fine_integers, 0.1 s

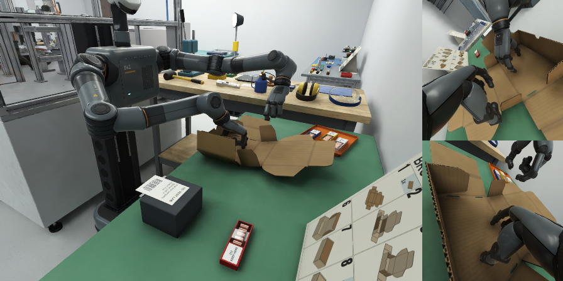R 611 -13 838, 0 1 -100, 80 60 0, 45, tips 17 5 123, 27 89 124, 6 44 75, -13 40 67. L 715 123 937, 8 0 -100, -2 100 0, 21, tips 17 -20 107, 26 -72 109, 6 -44 75, -13 -40 67. Base. Camera 908 -785 1275, -41 79 -44, 88 47 3
61097,-1282,83800,-14030,-28030,-111,4490,1685,488,12292,2744,8896,12369,560,4360,7458,-1312,4038,6663,71451,12323,93730,-302,30595,33,2103,1720,-2044,10741,2625,-7199,10934,560,-4396,7470,-1312,-4038,6662,0,0,0

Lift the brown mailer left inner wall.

61083,-1294,82858,-14070,-28046,-282,2965,1897,959,12356,2731,8841,12298,560,4361,7467,-1322,4037,6671,71720,12279,92660,10,30580,-514,2126,1728,-2034,10742,2622,-7276,10954,560,-4397,7504,-1313,-4037,6695,-2,5,0
